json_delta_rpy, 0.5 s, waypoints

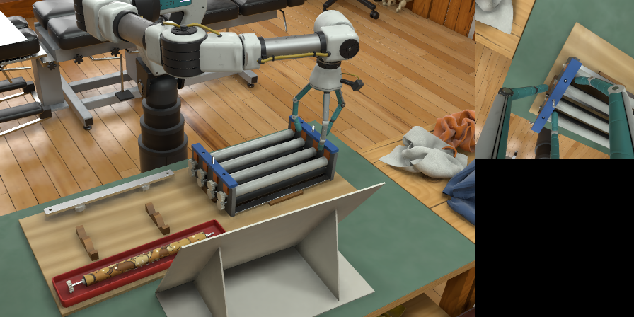R 517 213 104, 0 0 -100, -2 -100 0, 74, tips 0 -22 200, 47 27 200, -47 27 200. Base. Camera 1524 -677 958, -69 44 -58, 51 86 4

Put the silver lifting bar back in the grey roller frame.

{"arm": {"position": {"x": -9.2, "y": -37.0, "z": 51.0}, "rotation": {"roll": 0.0, "pitch": 0.0, "yaw": 0.5}, "thumb": {"thumb_x": 0.0, "thumb_y": -0.6, "thumb_z": 0.0}, "index": {"index_x": 0.2, "index_y": 0.1, "index_z": 0.0}, "middle": {"middle_x": -0.1, "middle_y": 0.4, "middle_z": 0.0}}, "base": {"forward": 0.0, "left": 0.5, "turn_left": 0.0}}
